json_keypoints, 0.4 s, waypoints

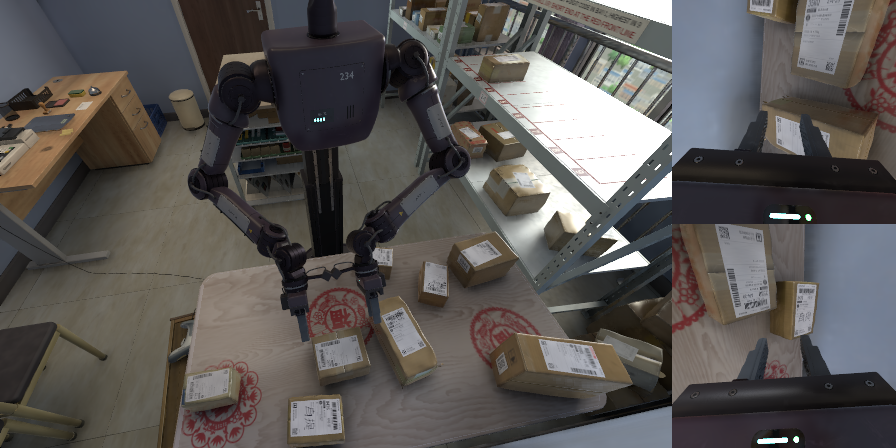R 532 -206 918, 69 -4 -73, 73 -3 69, 40. L 540 -9 918, 68 -2 -73, -73 3 -68, 40. Base. Camera 839 -187 1681, -64 16 -75, 27 96 -2
{"right": {"points": [449.3, -201.5, 1005.1, 509.8, -205.1, 897.3, 553.3, -207.0, 938.5]}, "left": {"points": [457.7, -7.7, 1005.8, 517.8, -8.5, 897.8, 561.4, -10.5, 938.6]}, "base": [0.0, 0.0, 0.000]}

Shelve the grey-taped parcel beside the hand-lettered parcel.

{"right": {"points": [475.2, -211.5, 952.1, 535.6, -215.6, 844.2, 579.1, -217.9, 885.3]}, "left": {"points": [484.5, -17.2, 951.3, 545.3, -18.7, 843.6, 588.7, -21.1, 884.7]}}
